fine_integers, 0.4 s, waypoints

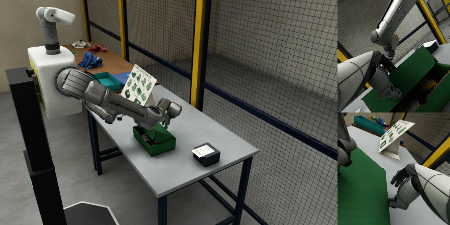R 687 33 70, -11 15 -98, 46 88 8, 44, tips 14 20 134, 25 80 136, 6 80 135, -12 81 132. L 536 6 150, 47 -17 -87, -81 30 -50, 60, tips 12 -12 134, 25 -88 135, 7 -88 135, -11 -89 132. Base. Camera -170 -1370 1063, 47 74 -48, 85 -53 2
68661,3277,6984,-7030,-29047,-1840,4376,1362,2028,13389,2500,8038,13556,637,8011,13507,-1163,8086,13155,53556,589,14959,-15941,22758,-6075,6041,1217,-1165,13429,2471,-8849,13530,666,-8804,13487,-1101,-8896,13155,0,0,0

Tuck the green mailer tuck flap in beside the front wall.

68556,3307,6991,-7059,-29055,-1849,4284,1362,2129,13388,2498,8042,13555,635,7990,13503,-1159,8136,13148,52334,700,11804,-15102,21608,-7777,5703,1231,-1414,13469,2467,-8836,13529,665,-8797,13484,-1098,-8846,13153,5,-5,-4
